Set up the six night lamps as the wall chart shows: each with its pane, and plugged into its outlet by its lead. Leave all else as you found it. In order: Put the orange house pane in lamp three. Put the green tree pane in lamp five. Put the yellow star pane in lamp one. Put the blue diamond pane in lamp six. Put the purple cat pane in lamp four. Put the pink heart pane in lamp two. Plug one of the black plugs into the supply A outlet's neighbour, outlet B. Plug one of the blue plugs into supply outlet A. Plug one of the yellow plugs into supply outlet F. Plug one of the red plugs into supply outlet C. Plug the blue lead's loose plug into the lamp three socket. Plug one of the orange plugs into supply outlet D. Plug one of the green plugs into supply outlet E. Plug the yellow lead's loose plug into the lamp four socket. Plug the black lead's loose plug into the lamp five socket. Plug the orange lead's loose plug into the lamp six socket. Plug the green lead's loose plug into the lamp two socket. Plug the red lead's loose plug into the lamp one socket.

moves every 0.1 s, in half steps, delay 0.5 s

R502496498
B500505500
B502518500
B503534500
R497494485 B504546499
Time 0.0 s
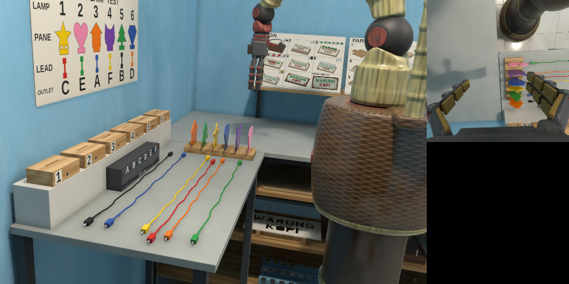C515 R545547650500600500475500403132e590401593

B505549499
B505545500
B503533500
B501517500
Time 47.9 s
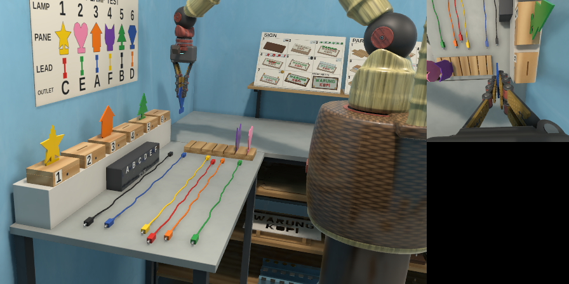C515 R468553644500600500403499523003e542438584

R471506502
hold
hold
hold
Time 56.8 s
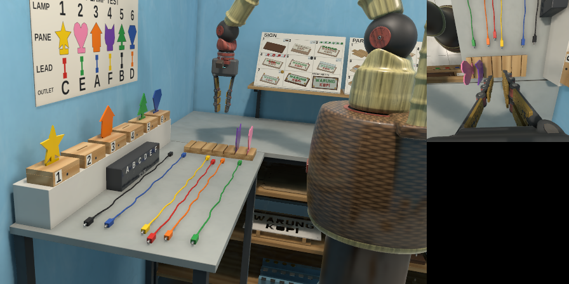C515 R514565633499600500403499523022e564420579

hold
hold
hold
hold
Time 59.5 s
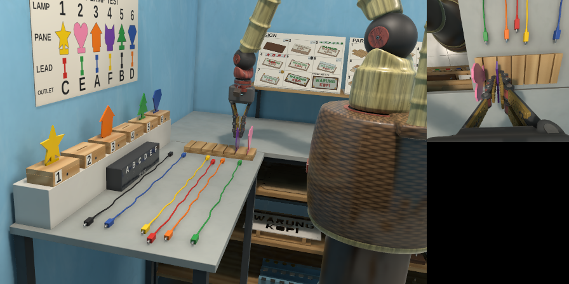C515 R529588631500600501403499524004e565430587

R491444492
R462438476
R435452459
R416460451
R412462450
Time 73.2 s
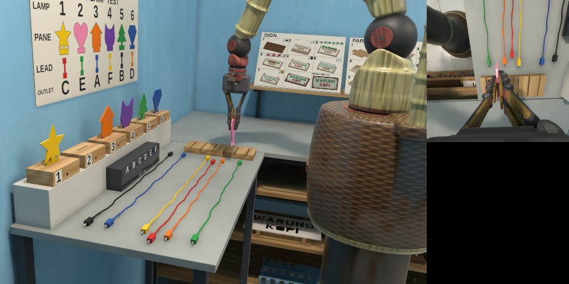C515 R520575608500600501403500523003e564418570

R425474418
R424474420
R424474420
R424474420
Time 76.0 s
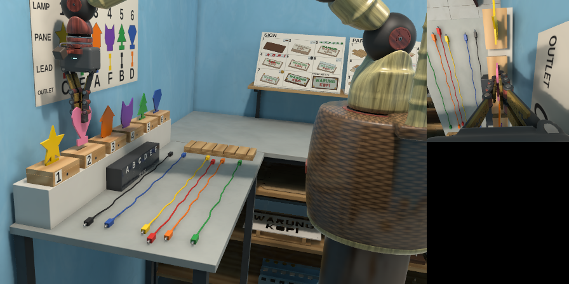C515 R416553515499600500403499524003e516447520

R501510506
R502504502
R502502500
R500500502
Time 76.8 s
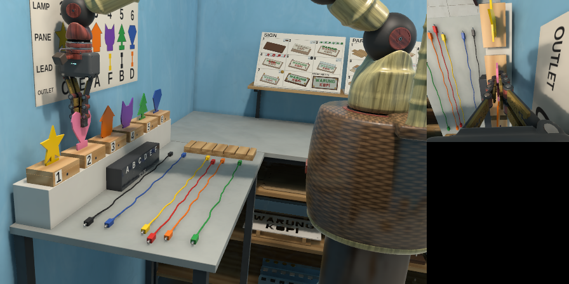C515 R415557517500600500403500524003e515451520

R504508501
R504506501
hold
hold
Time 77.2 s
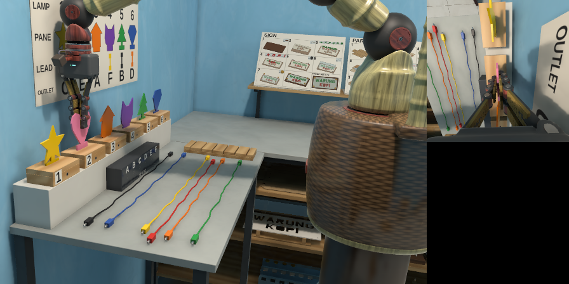C515 R415558517500600500403500524003e514452521

R504502501500500500516
hold
hold
R504500503
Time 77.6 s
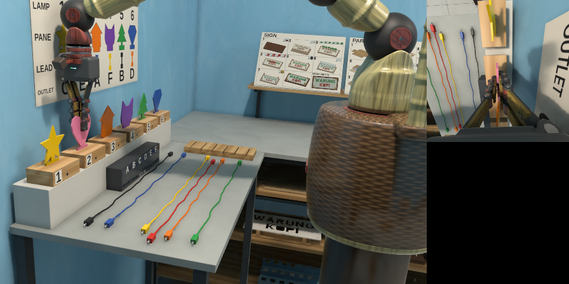C515 R415560517500600500403500524003e514453520

hold
hold
hold
R506494501
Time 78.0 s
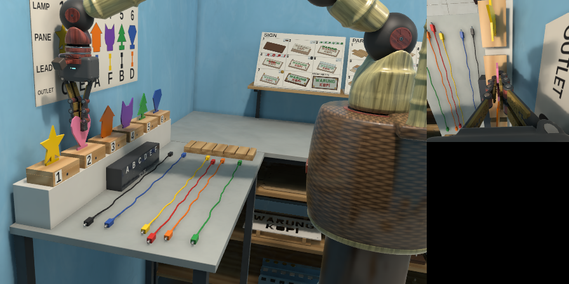C515 R415560517500600501403500524003e514453520

hold
hold
hold
hold
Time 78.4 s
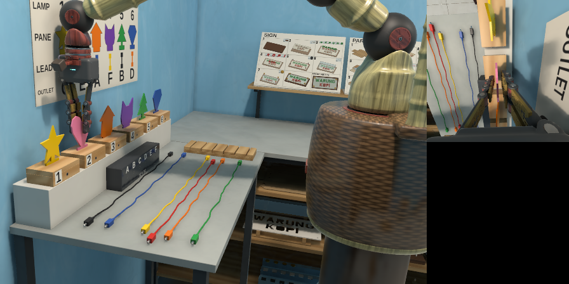C515 R415560517500600500403500524022e514453520

hold
R505496503
hold
R505496503
hold
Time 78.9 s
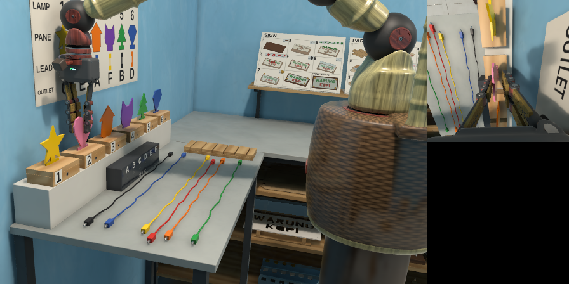C515 R415560517500600500403500524022e514453520

hold
R503466496500500502500
R504436491500498502500
R512414482500492502500
R527422477500486500500
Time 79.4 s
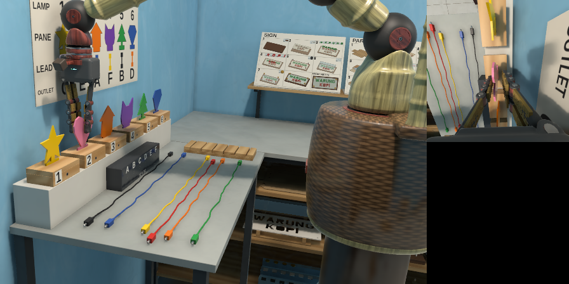C515 R415560517500600500403500524022e514452520

R542448472500476500500
R555482470500466500500
R553508468500462498500
R543516470500462498500
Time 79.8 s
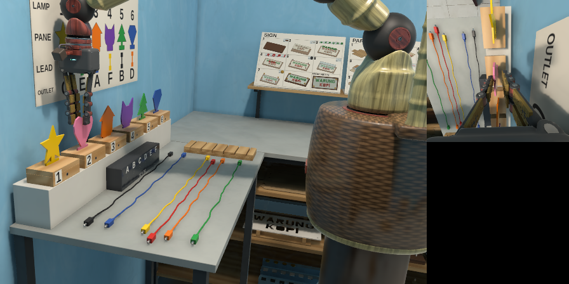C515 R415552516499600500403499523022e516448520

R533530468500462498500
R523540468500464500500
R514548468500464500500
R511552467498462500500
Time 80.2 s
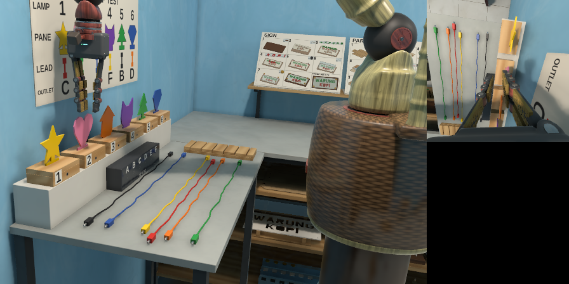C515 R424544509498600500400498503022e523437517

R509556467498462500500
R509556467500464500500
R509554467500464502500
R509552465500462502500
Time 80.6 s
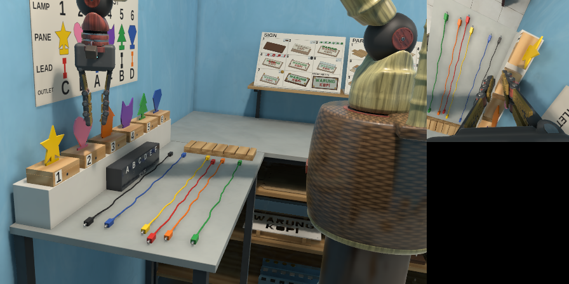C515 R429552502499600501403499476022e525435513

R509554467500462502500
R509554467500462502500
R509556465500462500500
R507554465500464500500
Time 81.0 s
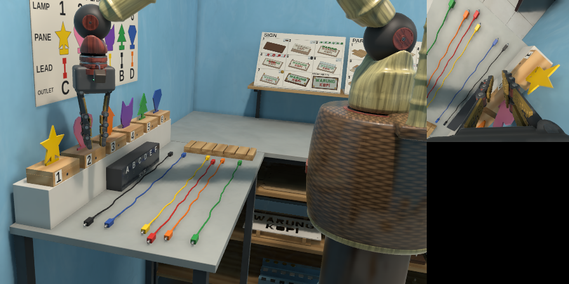C515 R430565494500600500413500451022e522442509

R509554465500464500500
R511552465498464502500
R508542471498470502500
R506530481500472502500
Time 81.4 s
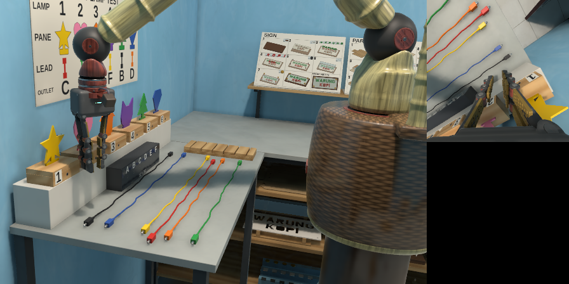C515 R431578486499600500433500426022e519451504

R504512491500452502500
R503500496500426502500
R502494500500410500500
R504496501500402500500
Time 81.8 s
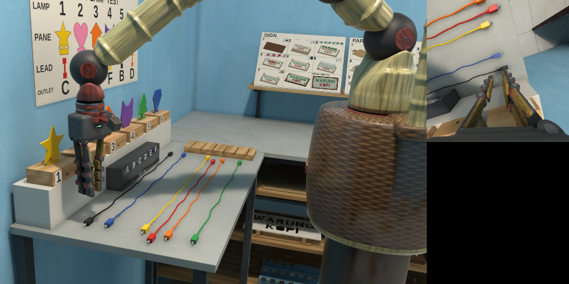C515 R432589479500600500451500413022e517458500

R502496502500400500500
R502496502500398500500
R502496502500398500500
R504496501500400500500
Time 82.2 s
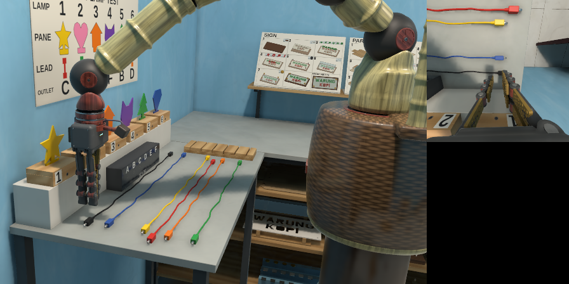C515 R433592477499600500499500400022e517461498

R504496501500406500500
R504496501500416500500
R504496503500448500500
R504496503500480500500
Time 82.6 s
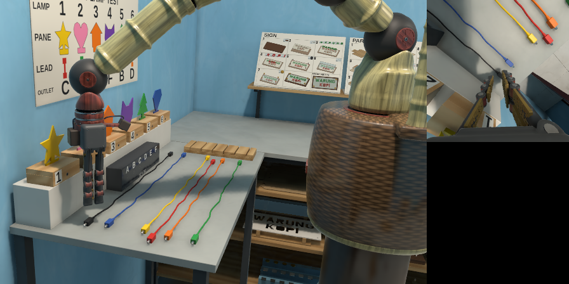C515 R432592477499600500560500420022e516461498

hold
hold
R502520500500496502500
R502542502500490502500
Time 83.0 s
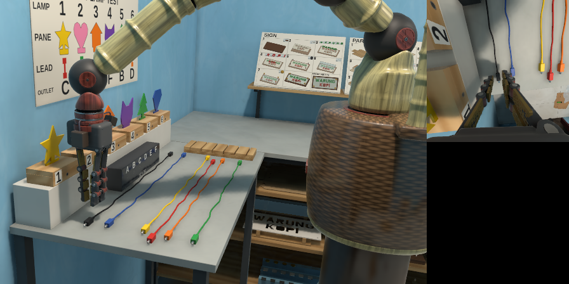C515 R432592477500600500596500472022e516461498

R504554503
R500544502500496502500
R502532502
R504518503
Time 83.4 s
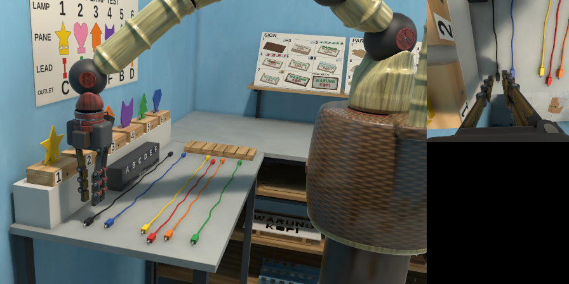C515 R432593477500600500597500476022e516461498

R504504501
R504498501
hold
R502496502500500500478
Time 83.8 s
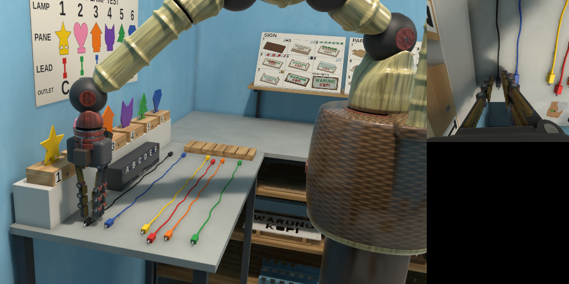C515 R432604477499600500598501480022e514469498

hold
hold
R504496501
hold
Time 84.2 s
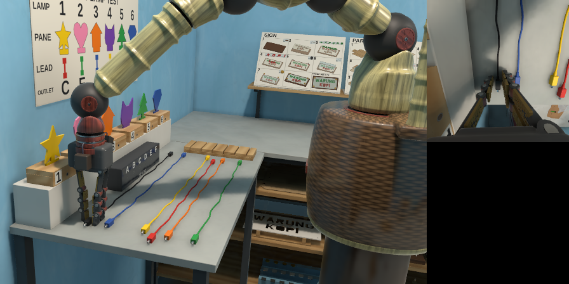C515 R432605477499600500598501480022e514471498

hold
hold
hold
hold
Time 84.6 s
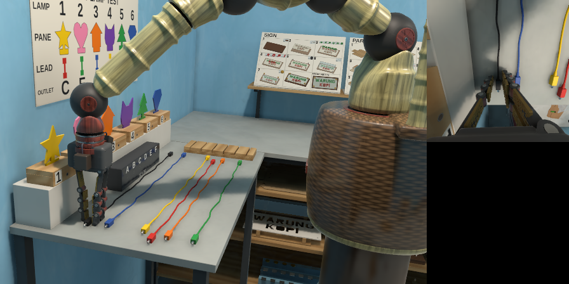C515 R432605477499600500598501480020e514471498

hold
R503470505500508500500
R507442507500516500500
R508422512500526500500
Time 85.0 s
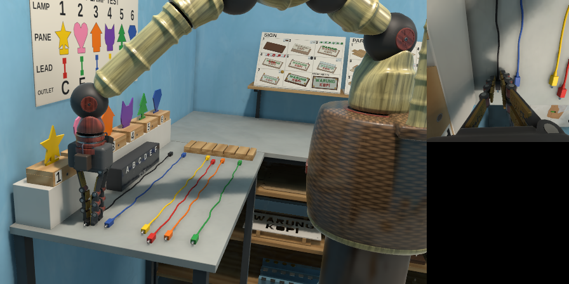C515 R432606477499600500598501480012e514471498

R511424516500532500500
R510430522500536500500
R513438527500538498500
R519452536500538498500
R522462545500538498500
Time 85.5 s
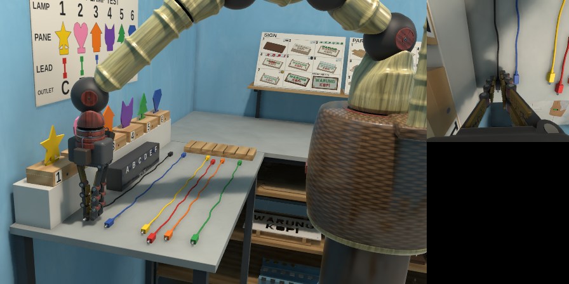C515 R432600478499600500597501475012e515466498

R528476556500536498500
R529484561500536500500
R533492568500538500500
R533494568500538500500
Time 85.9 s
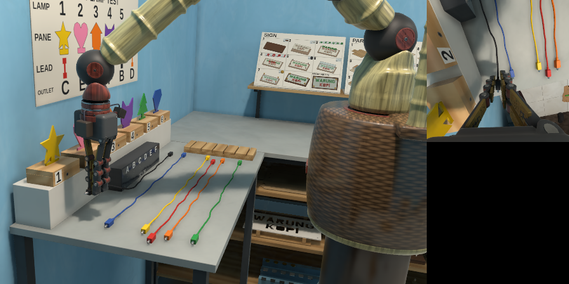C515 R435586482498600500587502451012e519454501

R533496570500536500500
R533498568500536498500
R533496570500536498500
R533496570500538498500
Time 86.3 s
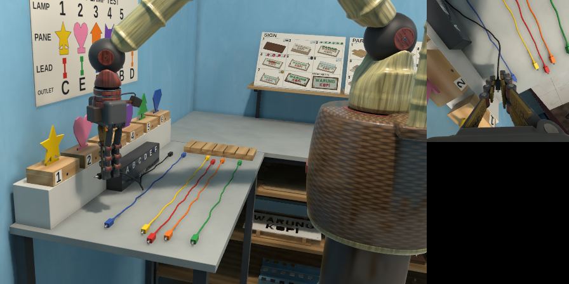C515 R440581493499600500571501430012e522446507

R533496570500538500500
R533498568502536500500
R532502565502536500500
R528510563500536500500
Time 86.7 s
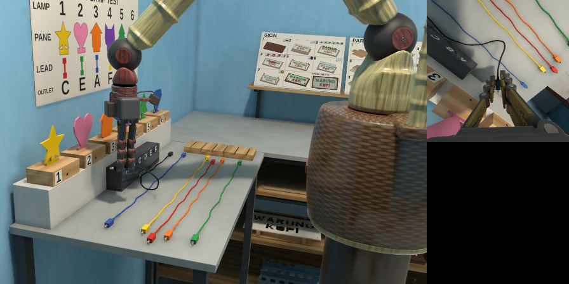C515 R446581507499600500549501413012e525441515

R523522560500538500500
R522534553500538498500
R517544548502536500500
R510550543502534500500
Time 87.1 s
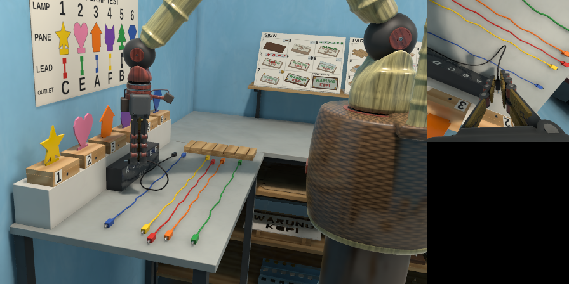C515 R453581521499600500524500403012e528437523

R498550532500526500500
R487544524500516502500
R487524512502508502500
R497506504
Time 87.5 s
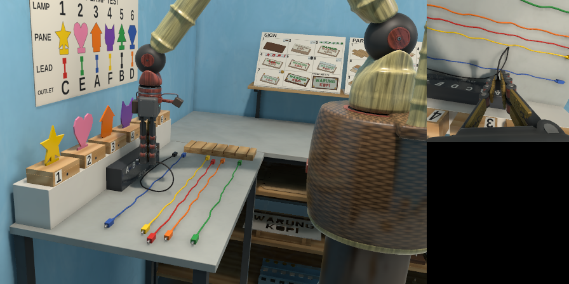C515 R458586533500600500497500400012e528438529

hold
hold
hold
hold
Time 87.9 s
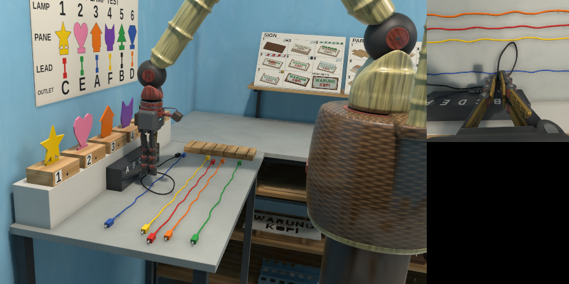C515 R458597541500600500477500403012e524446534

hold
R502496502
hold
R500494502
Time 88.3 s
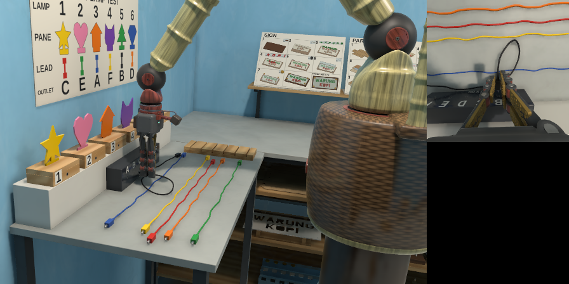C515 R457598541499600501476501403012e523447533

hold
hold
hold
R495498503
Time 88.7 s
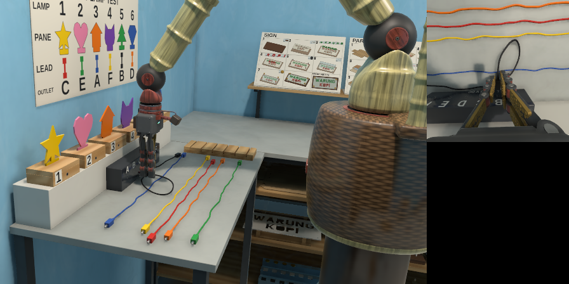C515 R457599541499600501476501403012e523447534

R489500504
R485500505
R487498506
R489496504
R489496506
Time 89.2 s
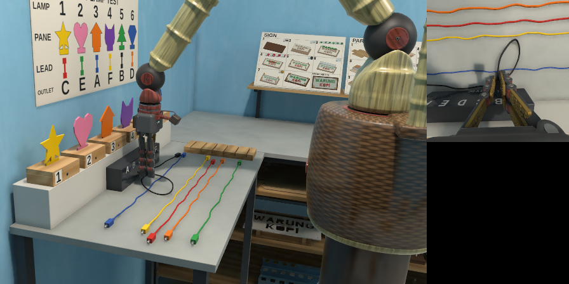C515 R457598541499600501476501403012e523447534

R485496505
R482496507
R480496506
R478496508
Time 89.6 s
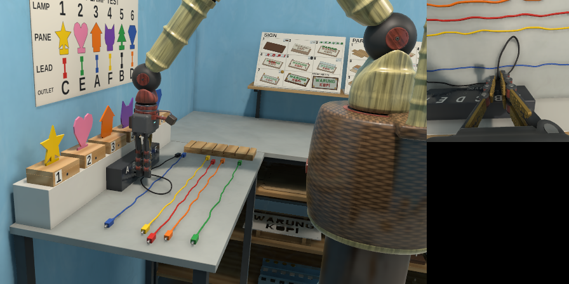C515 R454599542500600501476501403012e522449534

hold
hold
R489496504
R495496503
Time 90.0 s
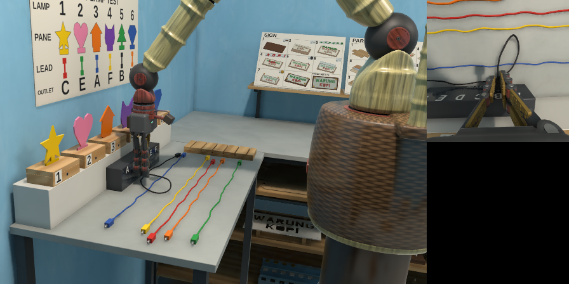C515 R452599542500600501476501403012e521451534

R500496502
R506496501
hold
hold
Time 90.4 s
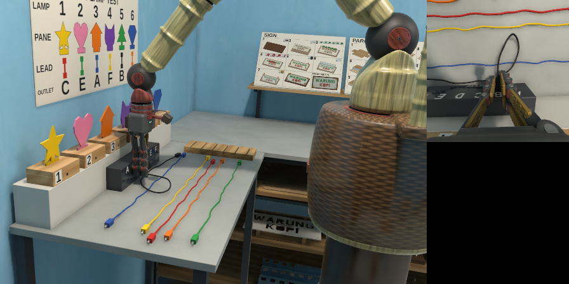C515 R452599542501600501477501403012e520452535

R506496501500500500514
R506496501500500500510
hold
hold
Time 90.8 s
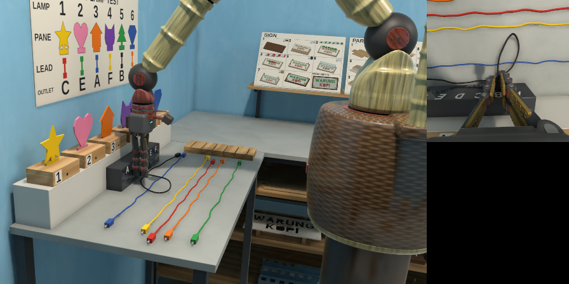C515 R452599542499600501477501403012e521450534

hold
R504496501
hold
hold
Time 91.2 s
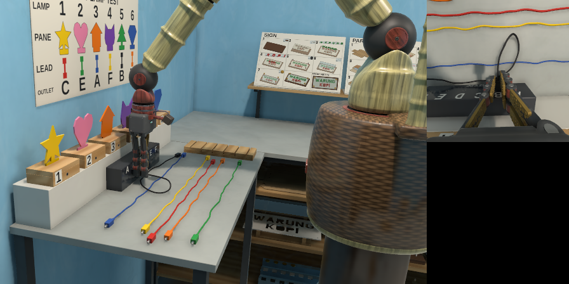C515 R452599542500600501477501403012e521450534

hold
hold
hold
hold
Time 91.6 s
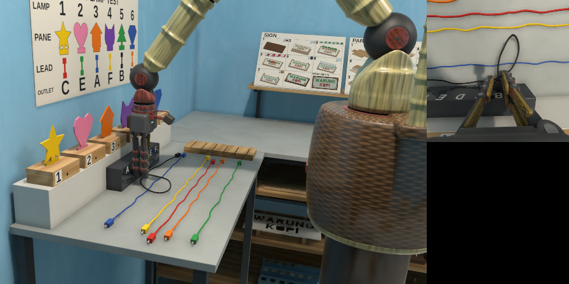C515 R452599542500600501477501403022e521450534

hold
R504496501
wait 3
R507470505500504502500
R514444513499510504500
R515440527499522504500
R520460543498532500500
R518478553498536500500
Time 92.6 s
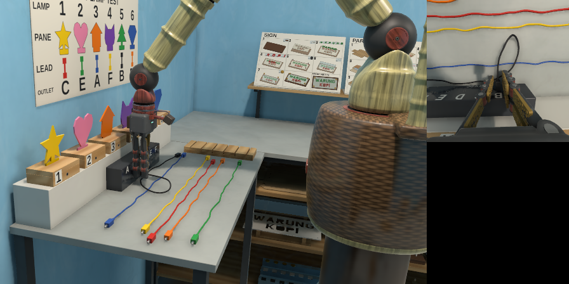C515 R452599542500600501477501403022e521450534

R517488556500538500500
R519492557500538498500
R519492557500538498500
R521494557500536500500
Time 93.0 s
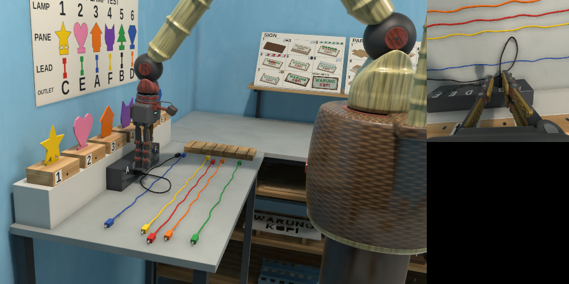C515 R454591545497600501469500405022e525443536

R523496558500536500500
R521498557500538500500
R519496557500538500500
R519498559500536500500
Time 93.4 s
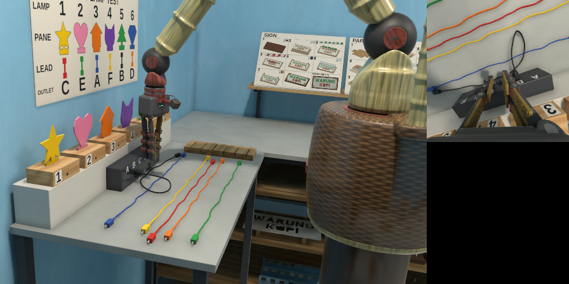C515 R458588556498600501444500417022e528440542

R519496559500536500500
R521496557500538500500
R521496557500538500500
R521498557500536500500
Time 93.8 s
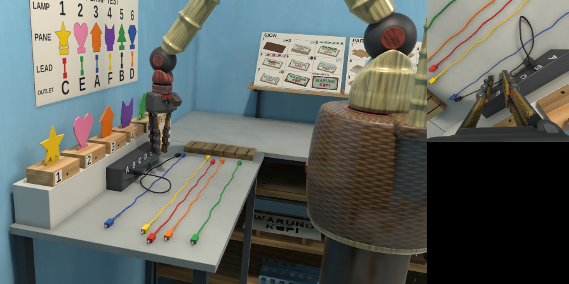C515 R463588570498600501422499438022e530439550

R519498557500536500500
R519498557502538500500
R520498555502538500500
R522500555500538500500
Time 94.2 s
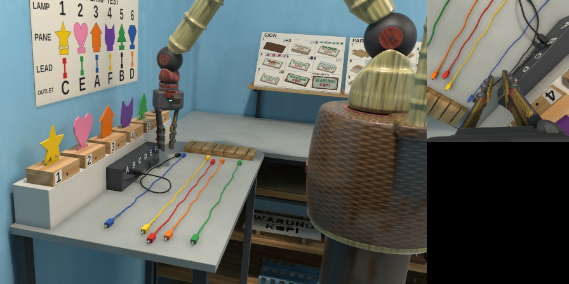C515 R466588580499600500409499458022e532439556

R520504553500536500500
R518508553500536500500
R517512550500536500500
R516516542502532500500
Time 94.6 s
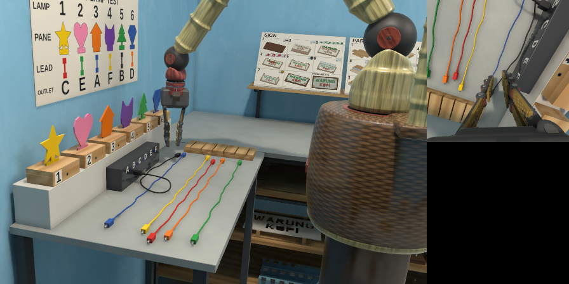C515 R470588592499600501401499484022e534440562

R514516531502524500500
R507506516502514500500
hold
hold
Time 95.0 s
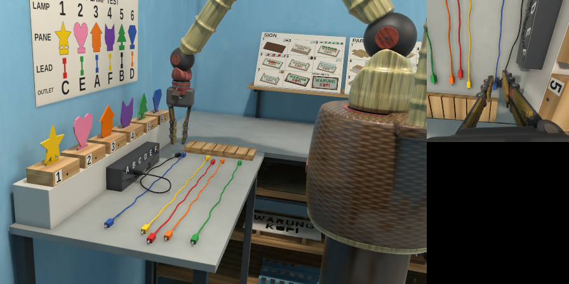C515 R474589604499600500401499512022e536442569

hold
R502498498
hold
R502498498
